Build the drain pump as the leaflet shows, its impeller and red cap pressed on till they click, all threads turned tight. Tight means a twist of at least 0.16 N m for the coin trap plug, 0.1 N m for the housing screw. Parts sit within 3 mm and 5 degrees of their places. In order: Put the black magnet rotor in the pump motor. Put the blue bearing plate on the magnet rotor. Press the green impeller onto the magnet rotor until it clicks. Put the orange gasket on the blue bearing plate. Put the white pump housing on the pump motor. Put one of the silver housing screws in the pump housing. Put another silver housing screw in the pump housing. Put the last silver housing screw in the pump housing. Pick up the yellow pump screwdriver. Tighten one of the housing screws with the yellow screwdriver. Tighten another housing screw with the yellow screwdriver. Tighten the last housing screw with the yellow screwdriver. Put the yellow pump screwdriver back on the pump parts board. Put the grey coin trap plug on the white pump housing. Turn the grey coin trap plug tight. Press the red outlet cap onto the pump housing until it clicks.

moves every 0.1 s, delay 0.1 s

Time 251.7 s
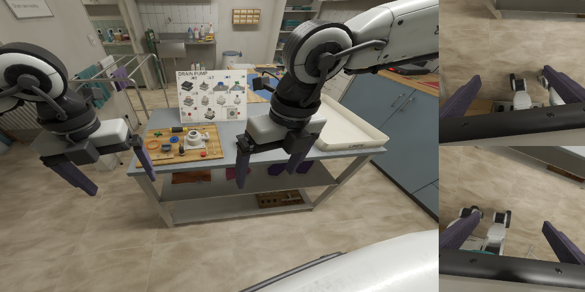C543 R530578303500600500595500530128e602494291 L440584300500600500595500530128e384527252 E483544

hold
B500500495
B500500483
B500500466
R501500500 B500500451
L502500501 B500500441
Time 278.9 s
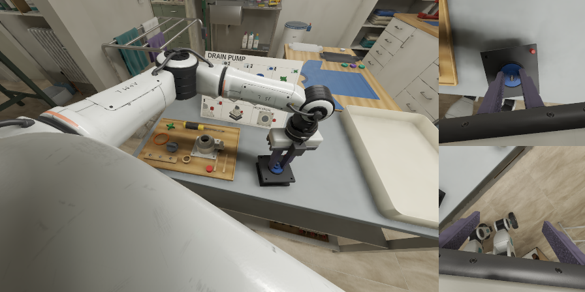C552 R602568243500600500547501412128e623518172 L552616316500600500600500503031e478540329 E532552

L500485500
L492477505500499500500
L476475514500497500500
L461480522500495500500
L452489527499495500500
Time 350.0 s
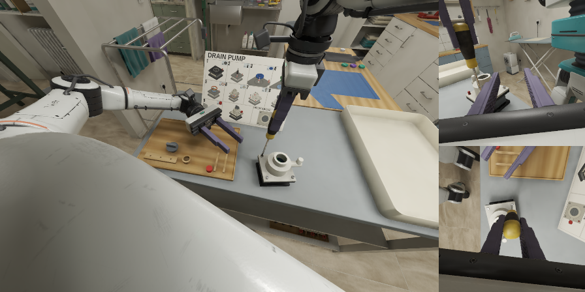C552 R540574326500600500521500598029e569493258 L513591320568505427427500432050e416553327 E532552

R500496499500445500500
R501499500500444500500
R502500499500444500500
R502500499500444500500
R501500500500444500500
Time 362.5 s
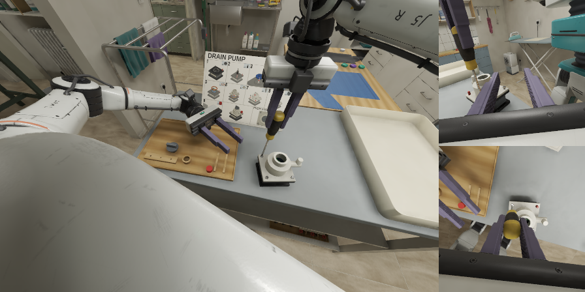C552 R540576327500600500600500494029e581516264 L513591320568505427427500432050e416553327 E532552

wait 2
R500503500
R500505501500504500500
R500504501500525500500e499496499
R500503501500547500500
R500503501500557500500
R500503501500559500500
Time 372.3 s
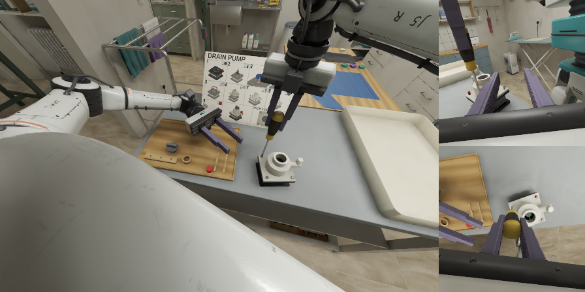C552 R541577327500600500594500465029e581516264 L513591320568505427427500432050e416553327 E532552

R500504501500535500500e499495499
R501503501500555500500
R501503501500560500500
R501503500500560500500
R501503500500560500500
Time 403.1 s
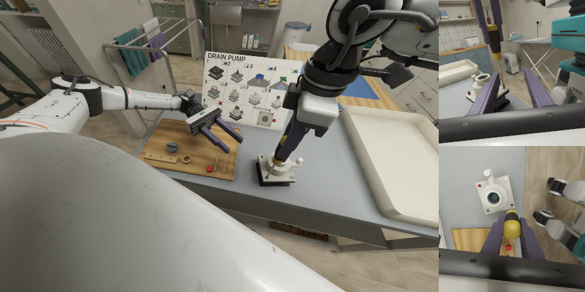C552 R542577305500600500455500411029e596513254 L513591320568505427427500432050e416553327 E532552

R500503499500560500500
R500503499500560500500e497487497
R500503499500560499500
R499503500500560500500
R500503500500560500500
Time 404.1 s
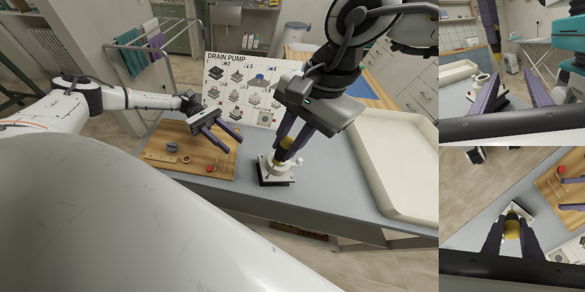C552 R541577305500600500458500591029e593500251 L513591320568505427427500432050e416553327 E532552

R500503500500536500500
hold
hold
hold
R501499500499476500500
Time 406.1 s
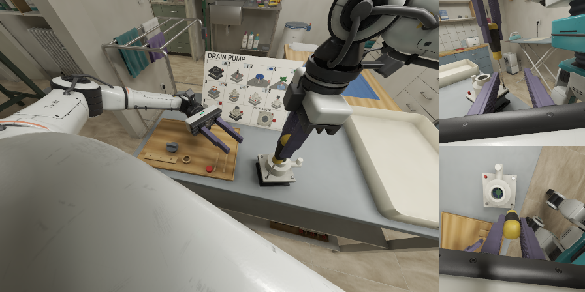C552 R541576305500600500504500400029e596514254 L513591320568505427427500432050e416553327 E532552

R499500500500442500500
R499500500500441500500
R499500500500441500500
R500500500500442500500
R500503500500442500500
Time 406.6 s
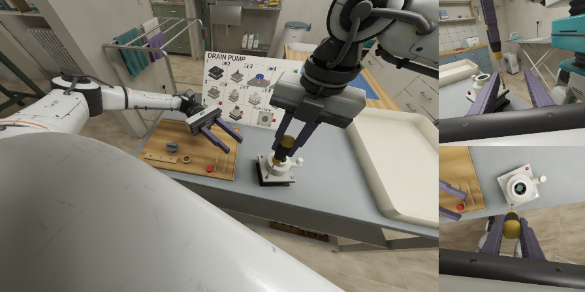C552 R541576305500600500592500460029e597519256 L513591320568505427427500432050e416553327 E532552

R499506499500449500500e500505501
R499504500500491500500
R500503500500535500500
R501503500500555500500
R501503500500560500500
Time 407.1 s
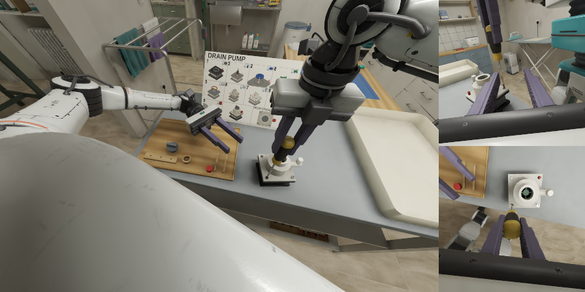C552 R541577305500600500597500476029e597520256 L513591320568505427427500432050e416553327 E532552

R501503500500560500500
R501503500500560500500
R501503500500560500500
R501503500500560500500e501492497
R501503500500560500500
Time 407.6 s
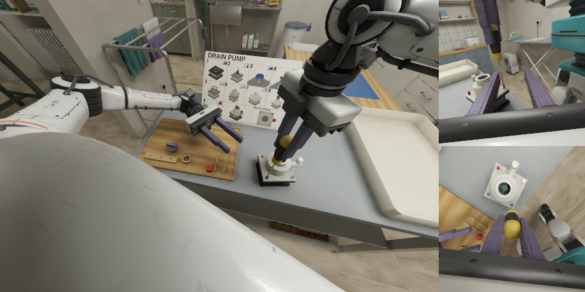C552 R541577305500600500520500402029e597517255 L513591320568505427427500432050e416553327 E532552

R501503499500560500500
R501503499500560500500
R500503499500560500500e499490497
R500503499500560500500
R500503499500560500500
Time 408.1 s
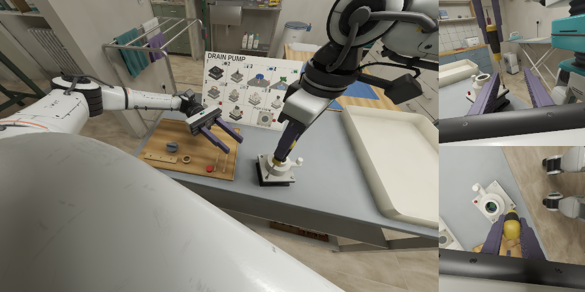C552 R541577305500600500421500439029e596512254 L513591320568505427427500432050e416553327 E532552

R500503500500560500500
R500503500500560500500e496487497
R499503500500560500500
R499503500500560500500
R499503500500560500500
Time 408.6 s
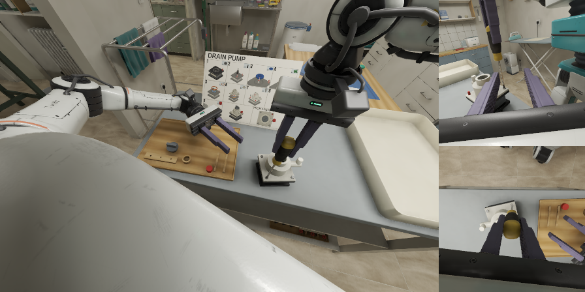C552 R541577305500600500411500545029e595506252 L513591320568505427427500432050e416553327 E532552

R500503500500561500500
R500503500500561500500
R500502500500552500500
R500499500500510500500
R500497500500466500500e502504501
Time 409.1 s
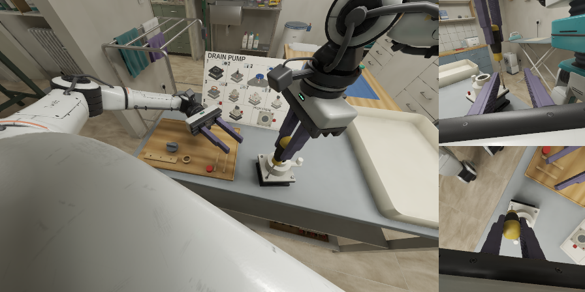C552 R541577305500600500487500599029e592499250 L513591320568505427427500432050e416553327 E532552

R501496500500446500500
R501498500500442500500
R501500500500442500500
R501500501500442500500
R500500501500441500500
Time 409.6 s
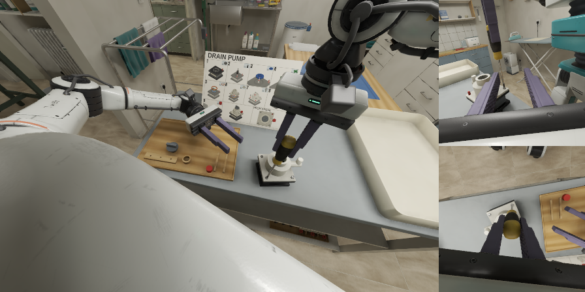C552 R541576304500600500408500540029e595505251 L513591320568505427427500432050e416553327 E532552

R500500500500441500500
R501500500500442500500
R500500501500442500500e502508502
R500500501500441500500
R499500500500441500500
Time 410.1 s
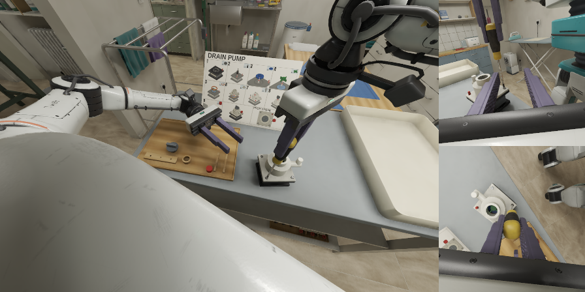C552 R542576305500600500424500435029e596511253 L513591320568505427427500432050e415553327 E532552

R500500501500441500500
R500500501500442500500
R500499500500442500500
R499500500500441500500
R499500500500441500500e499504502
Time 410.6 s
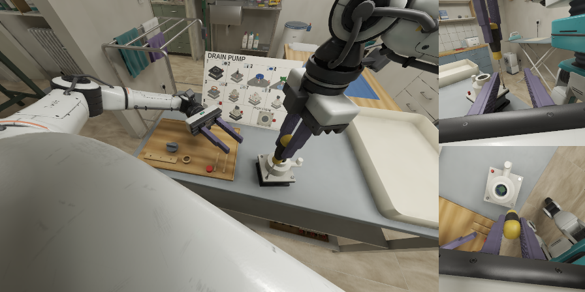C552 R541576305500600500525500403029e597517255 L513591320568505427427500432050e416553327 E532552

R499500500500441500500
R499500500500442500500
R499500500500442499500
R500500500500441499500
R499500499500445500500
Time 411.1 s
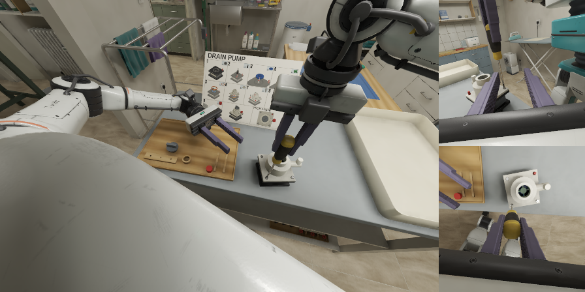C552 R541576305500600500598500481029e597520256 L513591320568505427427500432050e416553327 E532552

R500500499500466500500
R500500500
hold
R500499500500500500500
hold
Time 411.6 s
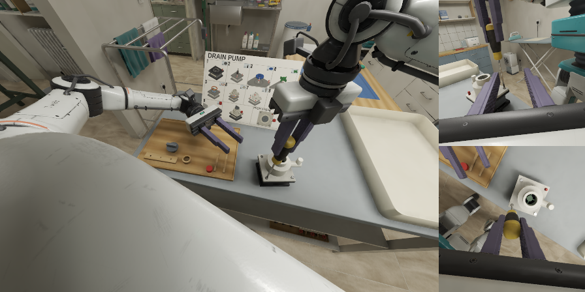C552 R541576305500600500598500522029e597522256 L513591320568505427427500432050e416553327 E532552

R500500500
R500504500
R500506500500504500500
R500504500500524500500
R501503500500546500500
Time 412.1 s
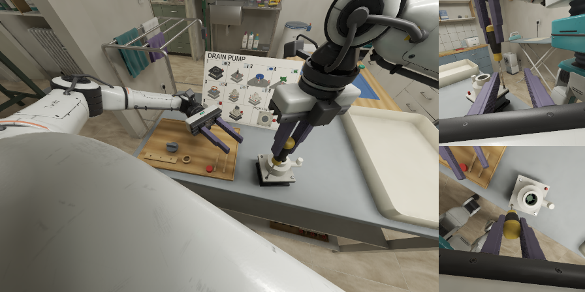C552 R541577305500600500599500515029e597522256 L513591320568505427427500432050e416553327 E532552

R501503501500556500500
R501503501500559500500e500492498
R501503500500559500500
R501503500500559500500
R501503500500559500500
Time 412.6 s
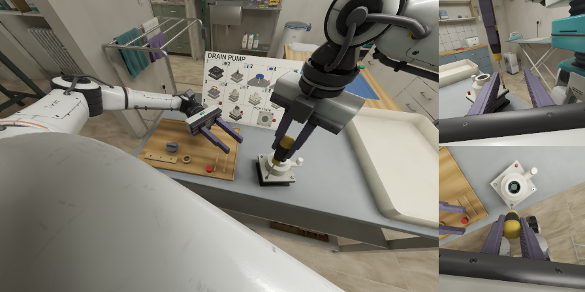C552 R541577305500600500561500421029e597519256 L513591320568505427427500432050e416553327 E532552

R501503500500558500500
R501503500500558500500
R501503499500559500500
R501505499501559500500
R501507499500559500500e500491497
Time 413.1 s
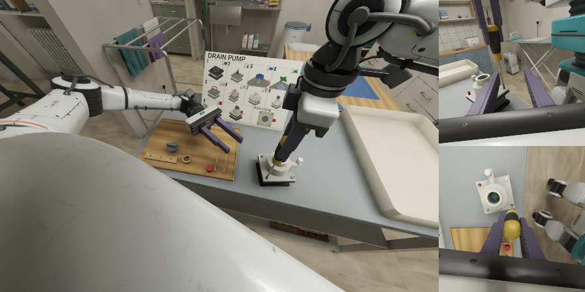C552 R542577305500600500457500410029e597515255 L513591320568505427427500432050e416553327 E532552

R501508500500559500500
R500508500500559500500
R500508500500558500500
R500508500500557500500
R500508500500554500500
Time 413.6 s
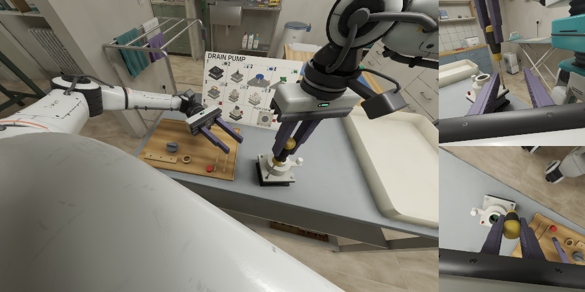C552 R542577305500600500400500498029e596510253 L513591320568505427427500432050e416553327 E532552

R500508500500550500500
R500508500500548500500
R500508500500544500500
R500508500500528500500
R500508500500511500500
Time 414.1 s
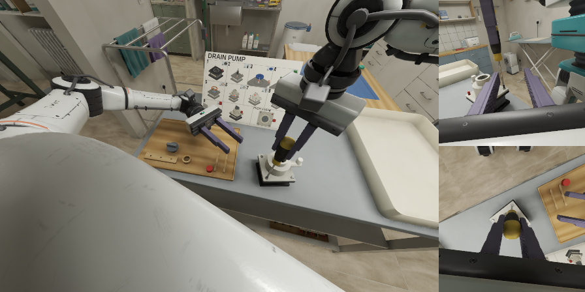C552 R541577305500600500433500574029e595506252 L513591320568505427427500432050e416553327 E532552

hold
hold
R501502500499500500500
R501496500499495500500
R502490500500477500500e501498498
R503487499500458500500e502499498
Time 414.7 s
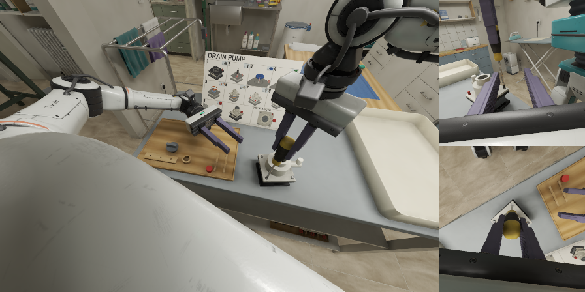C552 R541577304500600500435500576029e595505252 L513591320568505427427500432050e416553327 E532552

R506490497500448500500
R509494495500444500500
R511496493500443500500
R512498493500443500500
R512499494500442500500
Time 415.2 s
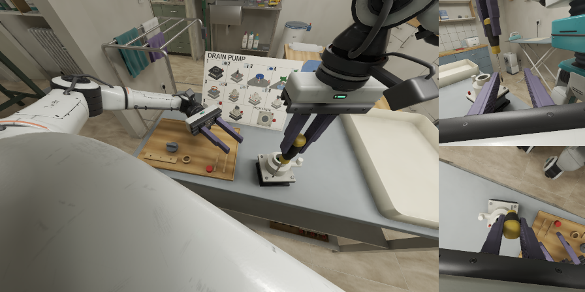C552 R545572302500600500401500489029e599508250 L513591320568505427427500432050e415553327 E532552

R512500496500442500500
R513501497500442500500
R513501499500442499500
R513500502499442499500e505506497
R513500504499442500500
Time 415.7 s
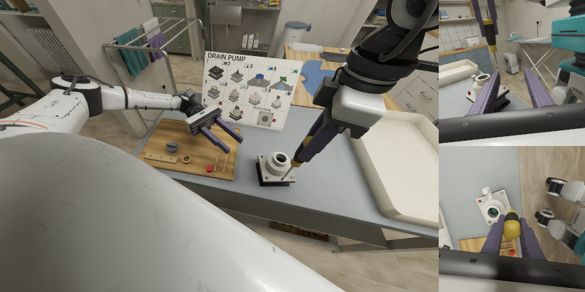C552 R552572300500600500466500406029e605515247 L513591320568505427427500432050e415553327 E532552

R512501505500442500500
R512501506500442500500
R512500506500442500500
R511501506500443500500
R511501507500446499500
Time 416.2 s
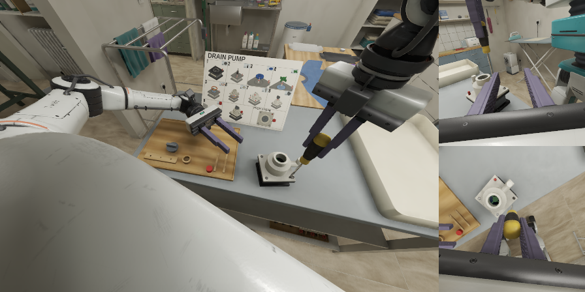C552 R558572303500600500560500420029e606520247 L513591320568505427427500432050e416553327 E532552

R509501506500452499500
R505500504500470500500
hold
hold
hold
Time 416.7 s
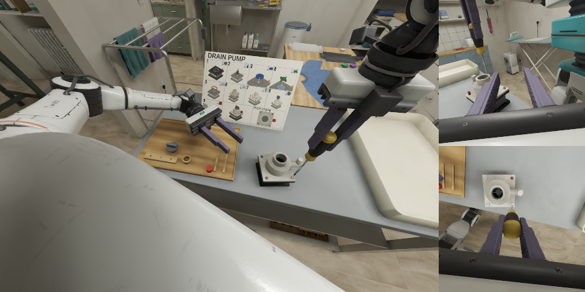C552 R563573306500600500599500487029e607522247 L513591320568505427427500432050e416553327 E532552

R500504500
R500508500
R500509500
R500508500501503500500
R501505500501523500500
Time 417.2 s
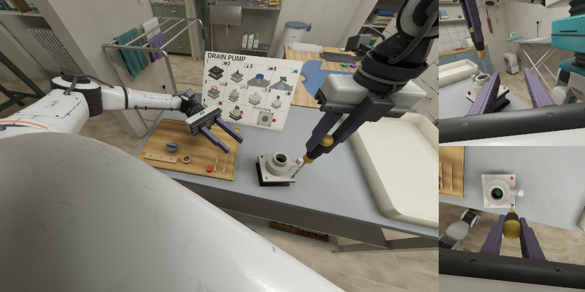C552 R563576306500600500599500486029e607524247 L513591320568505427427500432050e416553327 E532552

R500504501500545501500e501496498
R501504501500555501500
R500503500500557500500
R500503500501557500500
R500503500501557500500
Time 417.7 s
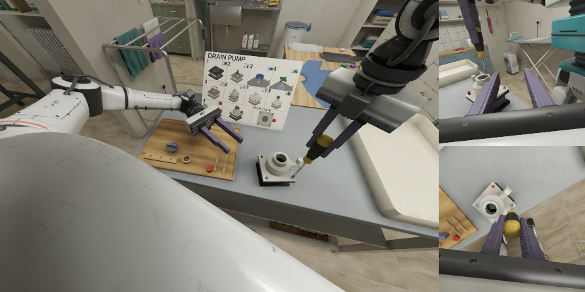C552 R563576306500600500552500415029e607522247 L513591320568505427427500432050e416553327 E532552

R501503500500558500500
R501503500500558501500
R501503500500557500500
R500503500501557500500e501491496
R500503500501557500500
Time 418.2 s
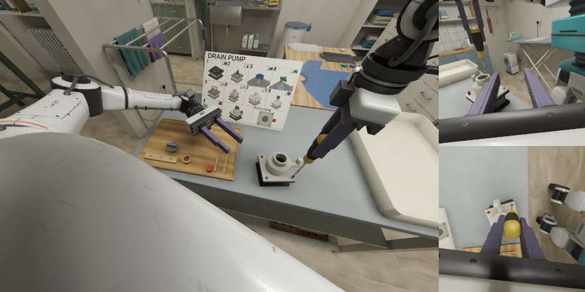C552 R563576306500600500458500409029e607520246 L513591320568505427427500432050e416553327 E532552

R500503500500557500500
R500503500500557500500
R500503500500557500500
R500503499501558500500
R500503499501558500500
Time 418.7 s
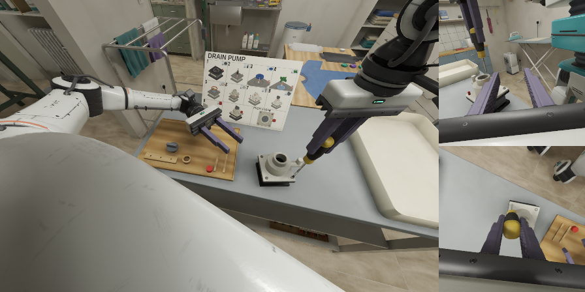C552 R563576305500600500400500505029e607516245 L513591320568505427427500432050e416553327 E532552

R500503500500557500500
R499503501500557500500
R499503500500557500500e497490499
R499503500500557500500
R499503500500557500500
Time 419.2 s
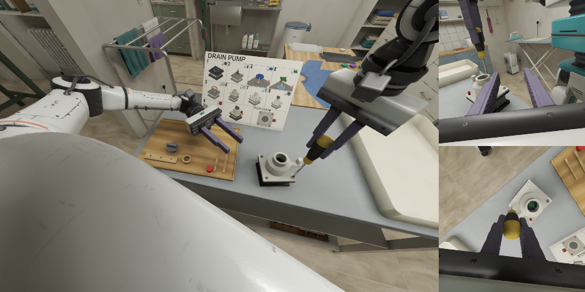C552 R563576305500600500457500591029e606511244 L513591320568505427427500432050e416553327 E532552

R500502501500549500500
R500499500500509500500
R500496500500465500500
R501496500500445500500
R501498500500442500500
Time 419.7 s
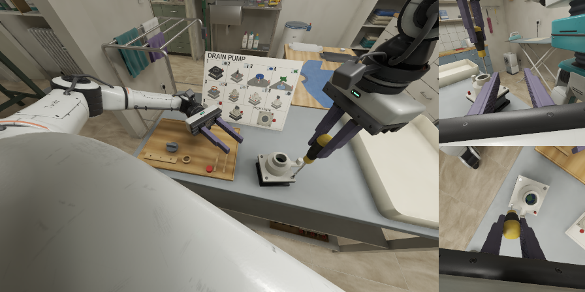C552 R563575305500600500481500598029e606510243 L513591320568505427427500432050e416553327 E532552

R501500500500442500500
R501500500500442500500
R500500500500442500500
R501500500500441500500
R500500500500441500500e500505502
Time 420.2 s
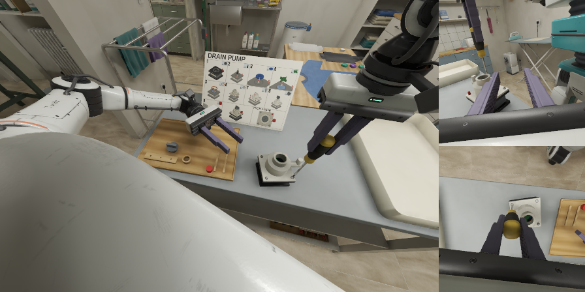C552 R563575305500600500401500515029e607515244 L513591320568505427427500432050e416553327 E532552

R500500501500442500500
R500499501500442500500
R500500501500441500500
R500500501500441500500
R500500500500442500500
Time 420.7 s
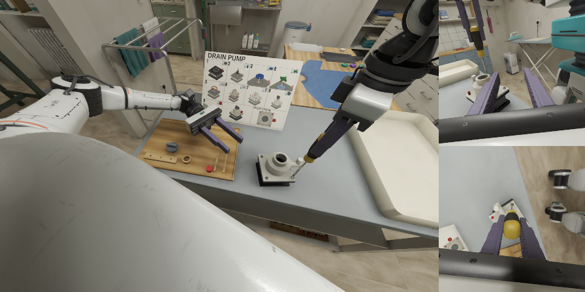C552 R563575305500600500435500424029e607518245 L513591320568505427427500432050e416553327 E532552

R499499501500442500500
R499500500499441499500e498502503
R499500500500441499500
R500500500500441500500
R500500500500441500500
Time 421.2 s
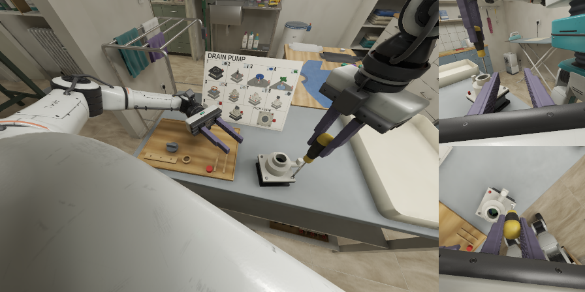C552 R563575306500600500550500413029e607521246 L513591320568505427427500432050e416553327 E532552

R499501500500442500500
R499503500500442500500
R499505500500449500500
R499504500500491500500
R500503501500535500500
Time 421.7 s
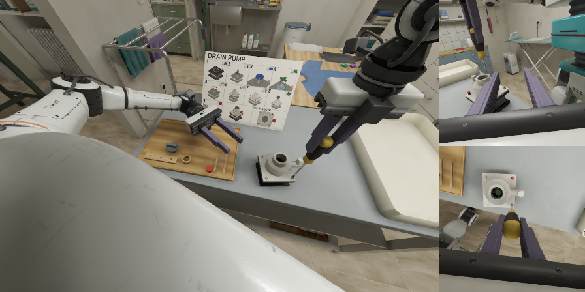C552 R563576306500600500600500492029e607525247 L513591320568505427427500432050e416553327 E532552

R500503501500555500500e500495499
R501503500500560500500
R501503500501560500500
R501503500501560500500
R501503500501560500500
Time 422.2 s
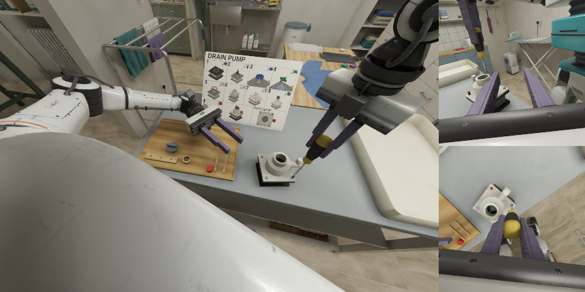C552 R563576306501600500545499411029e607523247 L513591320568505427427500432050e416553327 E532552

R501503500501560501500
R501503500501560500500e501494497
R500503500500560500500
R500503500500560500500
R500503499501560500500
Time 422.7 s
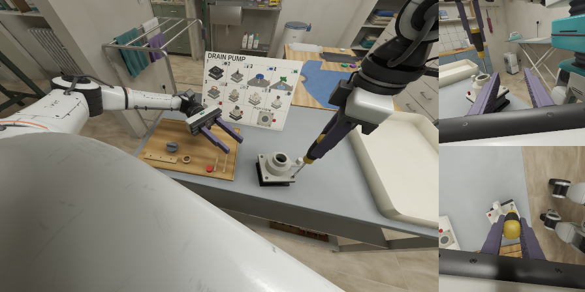C552 R563576306500600499439500421029e607520246 L513591320568505427427500432050e416553327 E532552

R500503499501560500500
R500503500500560500500e500492497
R500503500500560500500
R500503500500560500500
R500503500501560500500
